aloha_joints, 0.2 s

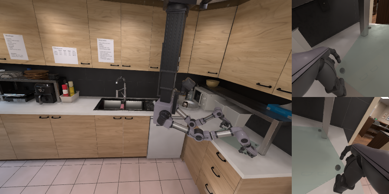R joints 72 -3 47 11 -83 7, 766 -182 78, -4 25 -97, 100 6 -2, 29, tips 14 17 109, 24 78 111, 5 44 64, -12 43 56, -28 40 52. L joints 54 -12 83 -11 -100 25, 678 174 78, 5 -25 -97, -95 -31 3, 29, tips 11 -16 108, 24 -77 110, 5 -44 65, -12 -42 58, -28 -40 52. Torso joints 490. Base. Camera 232 -1248 825, -33 88 -34, 92 37 7
[0.949, -0.201, 1.448, -0.184, -1.740, 0.437, 0.31, 0.011, -0.016, 0.108, 0.024, -0.077, 0.110, 0.005, -0.044, 0.065, -0.012, -0.042, 0.058, -0.028, -0.040, 0.052, 1.256, -0.056, 0.822, 0.194, -1.444, 0.120, 0.30, 0.014, 0.017, 0.109, 0.024, 0.078, 0.111, 0.005, 0.044, 0.064, -0.012, 0.043, 0.056, -0.028, 0.040, 0.052, 0.490, 0.000, 0.000, 0.000]

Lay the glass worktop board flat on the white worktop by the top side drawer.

[0.953, -0.208, 1.446, -0.187, -1.733, 0.441, 0.15, 0.017, -0.020, 0.108, 0.023, -0.072, 0.108, 0.005, -0.044, 0.065, -0.012, -0.042, 0.058, -0.028, -0.039, 0.053, 1.263, -0.064, 0.817, 0.191, -1.445, 0.122, 0.15, 0.019, 0.020, 0.108, 0.023, 0.074, 0.110, 0.005, 0.044, 0.064, -0.012, 0.043, 0.056, -0.028, 0.040, 0.051, 0.490, 0.009, 0.003, -0.021]
